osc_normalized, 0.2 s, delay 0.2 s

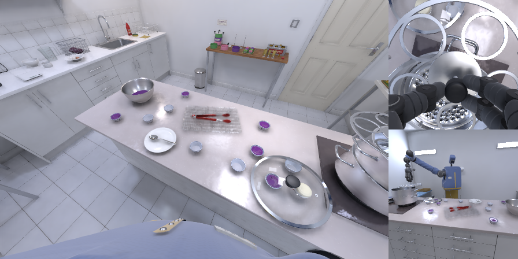R 523 -645 374, 0 0 -100, 100 -5 0, 20, tips 0 -21 176, 15 22 178, -15 22 178. Base. Head 10 48. Camera 131 4 665, 66 12 -75, 18 -98 -1

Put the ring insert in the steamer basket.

[-0.030, -0.005, 0.000, 0.000, 0.000, 0.000, 0.93, 0.000, 0.000, 0.000, 0.000, 0.000, 0.000, 0.000, 0.000, 0.000, 0.000, 0.000, 0.000, 0.000, 0.000]
